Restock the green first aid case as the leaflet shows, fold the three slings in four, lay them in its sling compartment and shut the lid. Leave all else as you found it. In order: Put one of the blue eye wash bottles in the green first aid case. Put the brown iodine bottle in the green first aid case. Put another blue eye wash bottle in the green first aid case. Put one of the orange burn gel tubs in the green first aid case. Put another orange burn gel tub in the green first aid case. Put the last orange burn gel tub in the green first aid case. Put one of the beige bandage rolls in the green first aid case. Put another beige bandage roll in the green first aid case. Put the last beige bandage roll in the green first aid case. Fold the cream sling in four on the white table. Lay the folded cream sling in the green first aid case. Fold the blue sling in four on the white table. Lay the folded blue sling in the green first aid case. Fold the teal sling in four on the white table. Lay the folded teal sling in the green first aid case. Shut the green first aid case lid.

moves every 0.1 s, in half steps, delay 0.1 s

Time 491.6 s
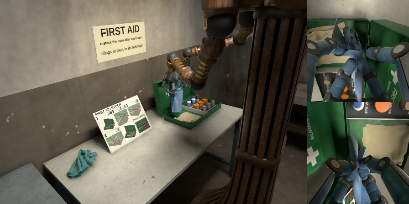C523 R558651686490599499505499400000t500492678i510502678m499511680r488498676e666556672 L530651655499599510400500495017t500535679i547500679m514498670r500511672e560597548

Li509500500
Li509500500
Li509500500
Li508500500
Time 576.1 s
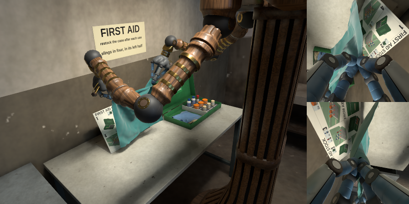C523 R494607597455588484509487401002t500491680i507503682m498512684r489498684e611579659 L434608532512588546412531465000t500509679i513498679m502490678r488503677e492581427

R504500501 L507498501
R504500501
hold
hold
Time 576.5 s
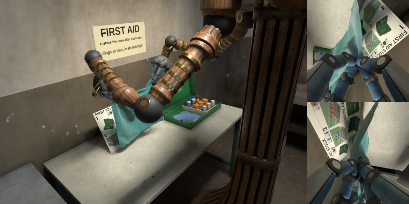C523 R494608598455588484509487401002t500491680i507503682m498512684r489498684e612579659 L434608532512588546412531465000t500509679i513498679m502490678r488503677e492581427

hold
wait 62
R503502503 L501498501
R500508506501500501500 L499502504501502501500
R493518510503500503500 L493508510503502503500
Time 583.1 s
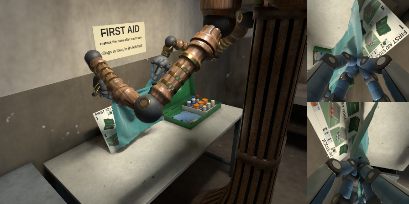C523 R494608598455588484509487401002t500491680i507503682m498512684r489498684e612579659 L434608532512588546412531465000t500509679i513498679m502490678r488503677e492581427

R489524514504500504500 L487512513504500504500
R486530517504500507500 L482514515504498504500
R484534521504500507500 L481516518504500507500
R486536520506500506500 L481518518506500509500
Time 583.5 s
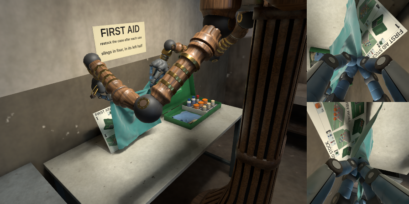C523 R491614601452587486509489401002t500491680i507503682m498512684r489498684e613581658 L431611535510587548411530466000t500509679i513498679m502490678r488503677e492582428

R487536518506500506500i458497471 L484518515506500506500
R491538511504500504500 L490522510
R499540504 L497526503
R507540499 L506530497
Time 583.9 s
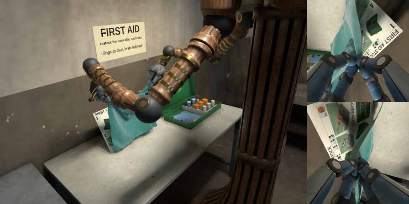C523 R487622604450586489510493401002t500491680i507503682m498512684r489498684e615584656 L426616538508586551410528467000t500509679i513498679m502490678r488503677e492583430

R513542493499500499500 L511534492497500500500
R517540489497500497500 L518532487497500497500
R521536485497500497500 L520532483497500497500
R523532483497500497500 L524532479497500497500
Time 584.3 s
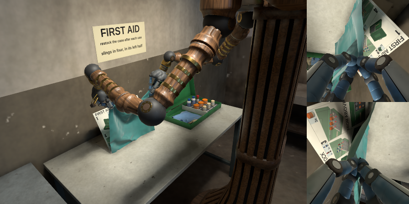C523 R489633602451586487510491401002t500491680i507503682m498512684r489498684e618588653 L429625536509586550410529467000t500509679i513498679m502490678r488503677e495586430

R526530480496500496500 L526528478494498497500
R528528478496502496500 L528528475494498497500
R528528478496502496500 L530528476496498496500
R528526480497502494500 L531528475494498494500
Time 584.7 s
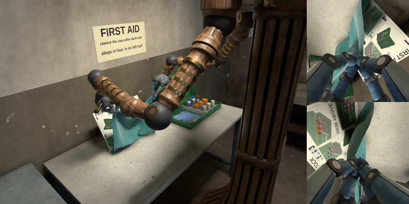C523 R494640598453587485509488401002t500491680i507503682m498512684r489498684e622592650 L434632531510587548411530465000t500509679i513498679m502490678r488503677e501590427

R528526478496502493500 L528526475493498496500e520512497
R528524478496504493500 L528528475493498496500e521512499
R528526478496504493500 L528528475493498496500e518510496
R527526479496502496500 L528528475493498496500
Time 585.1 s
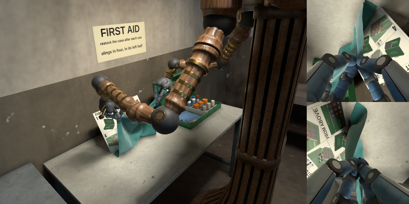C523 R500646593457589484506485401002t500491680i507503682m498512684r489498684e625595647 L440639525513589544413531462000t500509679i513498679m502490678r488503677e507593425

R527528479497502494500 L528528475496498496500
R527526479497504494500 L528530478496498496500
R526526478497504494500 L527530476494498497500
R527528479499502496500 L527530476496498499500
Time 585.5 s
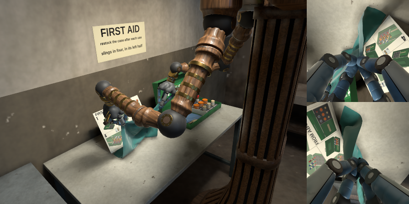C523 R506652588460590482503482402002t500491680i507503682m498512684r489498684e628598644 L446646520515590541415533459000t500509679i513498679m502490678r488503677e513596423

R527528479499502496500 L527530476496498499500
R526526480499504496500 L528528478494498497500
R527528479497504494500 L528528478494498497500
R527528479497504494500 L527530476494496497500e527514496
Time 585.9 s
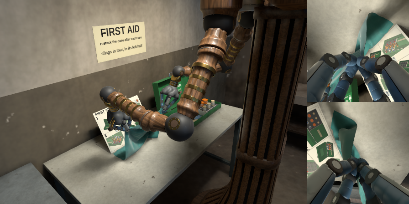C523 R510658584462591482500481402002t500491680i507503682m498512684r489498684e631600642 L451652515515591539416533457000t500509679i513498679m502490678r488503677e520599421

R526528480499504496500 L526530475e528514497
R527528479499502496500 L528530478496498499500
R527528479497502494500 L530530476494498497500
R527526479496504496500 L528530475494498497500
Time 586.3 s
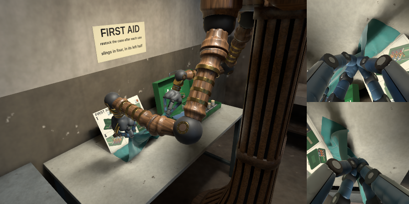C523 R517666578465592481497479402002t500491680i507503682m498512684r489498684e634603639 L457661509516592537418533453000t500509679i513498679m502490678r488503677e528602419

R526526478497504497500 L526530475494498497500
R526528478499504496500 L527530476494498497500
R526528480497504494500 L528530478494498497500
R527528479497502494500 L527530476496498499500
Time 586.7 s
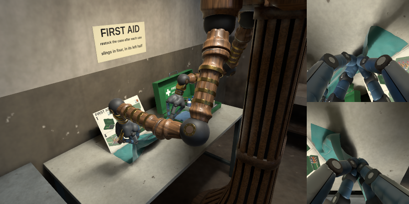C523 R522672573468593480493477403002t500491680i507503682m498512684r489498684e636605636 L463668504517593534419533451000t500509679i513498679m502490678r488503677e533603417

R527528479499502496500 L527530476496498499500
R524526479499504496500 L527530476494498497500
R526526478497504494500 L527530476494498497500
R527528479497504494500e510510485 L527530476496498499500
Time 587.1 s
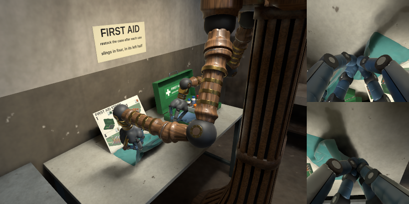C523 R526678569470593480490476404002t500491680i507503682m498512684r489498684e638606634 L468674499518593531421533449000t500509679i513498679m502490678r488503677e539603415

R527528479499504496500e511510483 L527530476496498499500
R527526476499502496500 L528528475493498499500
R526526478497502494500 L528528475493498499500
R527528479497504494500 L528528478496498499500
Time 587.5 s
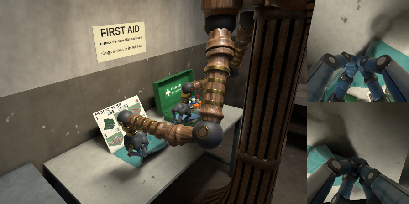C523 R533685563473594479486474404002t500490680i507503682m497512684r489497684e640608631 L475682493519594528422532446000t500509679i513498679m502490678r488503677e544603413

R527526479497504494500 L527530476496498499500
R526526478497504494500 L527530476494498497500
R526526478497504494500e507508484 L528528478494498497500
R527526479497504494500e507508484 L528528475496498499500
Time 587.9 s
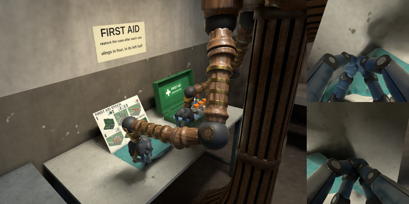C523 R538692558477595478482473405002t500490680i507503682m497512684r489497684e641609629 L481690488521595525424531443000t500509679i513498679m502490678r488503677e549602411

R528526478500504494500e506506489 L528528475496498499500
R528524478501504496500e504506487 L530528473494498500500
R528524478500504497500e506506489 L530526473496498501500
R528524475500504497500e506506489 L528526475497498503500
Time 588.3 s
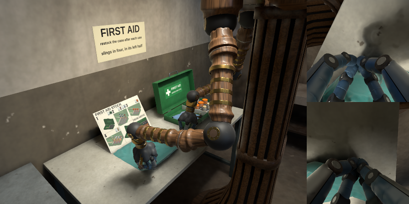C523 R544697553479595478478474406002t500491680i507503682m497512684r489497684e643611626 L487696482521595522425530441000t500509679i513498679m502490678r488503677e553602409

R527524476503504497500e504506487 L530526476497498503500
R526522478e503506489 L527524476497498500500
R523518483500502497500 L523520480497498500500
R517512489 L516512487499498501500
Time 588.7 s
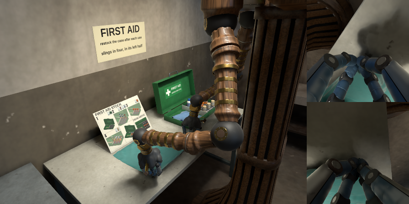C523 R549703548480596479475475407002t500491680i507503682m497512684r489497684e644612623 L493702477520596521426528439000t500509679i513498679m502490678r488503677e559600406

R510506493 L511506492
R506502497
L504500499
R504500501
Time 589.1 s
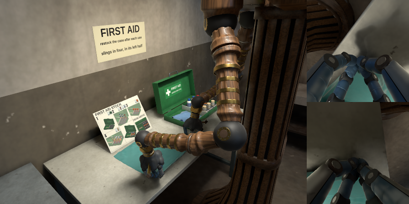C523 R551704547481596479474475407002t500491680i507503682m497512684r489497684e644612623 L494704475519596521426528439000t500509679i513498679m502490678r488503677e561600405

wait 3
R501498501
R500498500
hold
hold
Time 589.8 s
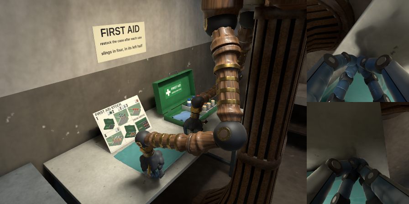C523 R551704547481596479474475407002t500491680i507503682m497512684r489497684e644612623 L494704475519596521426528439000t500509679i513498679m502490678r488503677e561600405

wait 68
R504498499501500499500 L503498497
R506498494503498497500 L504498496
R509498489506496497500 L506498492499500501500
R511498483507494496500e476502498 L510498487
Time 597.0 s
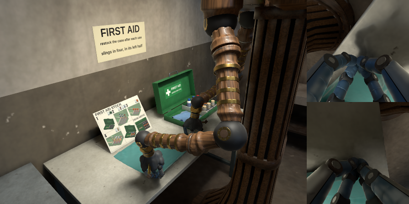C523 R551704546482596480475476406002t500491680i507503682m497512684r489497684e644613622 L495704475519596521426528439000t500509678i513498679m502490679r488503677e561600405

R514498480510490493500e465502498 L511498483499500501500
R516498479511488492500e463504494 L513498482497500503500
R514498477509490492500 L513498479
R516498476509490492500 L513498479499500501500
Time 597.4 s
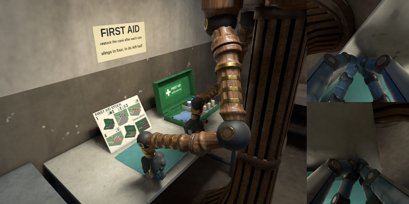C523 R554704542488598486480484403002t500491680i507503682m497512684r489497684e637613621 L497704471518597519426526438000t500509678i513498679m502490679r488503677e564598403

R516498476511488492500 L513498482499500501500
R516498476511488492500 L514498480497500503500
R516498476511490492500 L514498480
R516498476511490492500 L511498480499500501500
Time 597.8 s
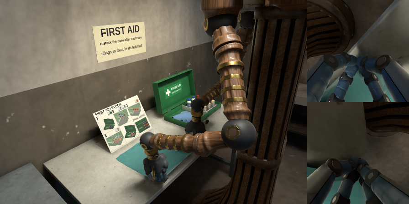C523 R556704537494599491487491401002t500491680i507503682m497512684r489497684e632616615 L499704468517597518425524438000t500509678i513498679m502490679r488503677e567596400

R516498476511488492500 L511498480497500503500
R516498479510488493500e476508473 L511498480
R514498480510490493500e475504480 L510498482
R514498483509492494500e478504480 L510498485499500501500
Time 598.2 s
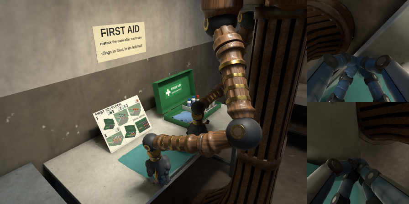C523 R560704532501600500496500400002t500491680i506503682m497512684r489497684e628618609 L502704463515597516425522437000t500509678i513498679m502490679r488503677e570594398

R511498489507494496500e487504484 L507498490
R507500493504496496500 L504498493499500501500
hold
R504500501
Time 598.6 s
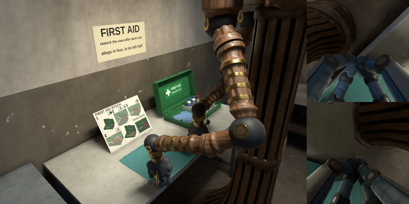C523 R562703529505600505500505400002t500491680i506503682m497512684r489497684e624619605 L503704460515598516425521437000t500509678i513498679m502490679r488503677e571592397

hold
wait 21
Rt500525483i461497474m503459473r544503471 L503498500t500479486i469502478m498531477r528497480
Rt500509490i479497486m503477485r525503483 L506498503t500495494i484502487m498514488r513497489
Rt500486497i511497496m503507495r492503496 L504498504t500512499i510502498m498485500r489497498
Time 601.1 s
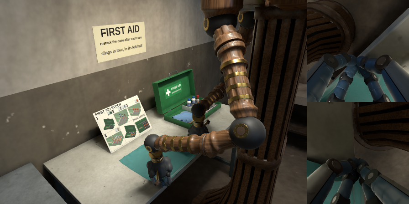C523 R562703529505600505501505400002t500491680i506503682m497512684r489497684e624619604 L503704460515598515425521437000t500509678i513498679m502490679r488503677e572592397

R504500501499500501500t500476500i529497498m503523495r476503497 L504498504t500525501i519502500m498476501r476497502
Rt500477501i532497496m503527495r473504497 Lt500527502i526502502m498476501r473498503
R503498500t500482501i527499499r475502498 Li519501503m500481502r482500504
R506494503t500493500i512500500m500510500r489500498 L500494500i509501501m500491500
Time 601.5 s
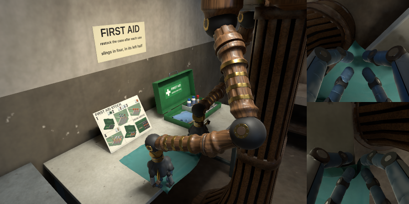C523 R562704529504600505500505400039t500470679i526500679m500528679r473500680e625619605 L504704461515598515425521437040t500530679i528499677m500471678r469500678e572592397

R507490507i503500501r497500499 L499490496m500496501r499500501
R508488509m500499501 L497488494
R508488509 L497488494
R507488510i499500500 L499488493
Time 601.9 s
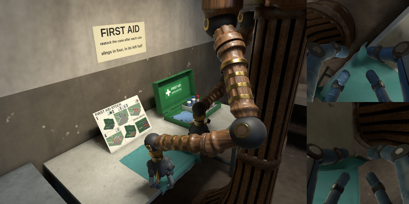C523 R563702530504600504501504400056t500462679i538500679m500538679r462500678e625618607 L503703460514598515425521437056t500538678i537500679m500462679r462500679e572592396

R508488509 L499488493
R508488506 L497488494
R508488509 L497488494
R507488510 L497488494
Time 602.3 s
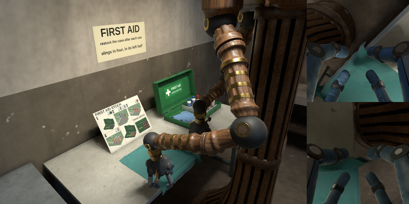C523 R564699532504600504501504400055t500462679i537500679m500537679r462500678e625617610 L502700459515598515425521437056t500538678i537500679m500462679r462500679e572591395

R508490509 L499490496
R507494504 L500494497
hold
hold
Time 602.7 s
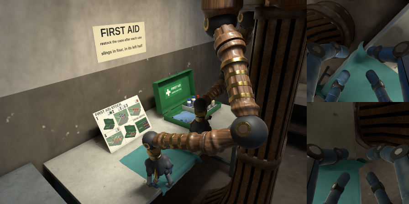C523 R565697533504600504500504400055t500462679i537500679m500537679r462500678e625616613 L501699458514598515425521437056t500538678i537500679m500462679r462500679e571590394

hold
hold
hold
hold
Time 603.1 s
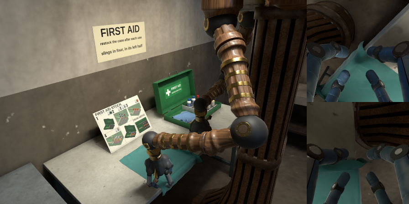C523 R565697533505600505500504400055t500462679i537500679m500537679r462500678e625616613 L501699457515598515425521437056t500538678i537500679m500462679r462500679e571590394

R499498504 L500498506499502501500
R494498508 L494498511499504501500
R489500514 L484500518499510504500
R483502520500502500500e503502497 L477502525497516506500
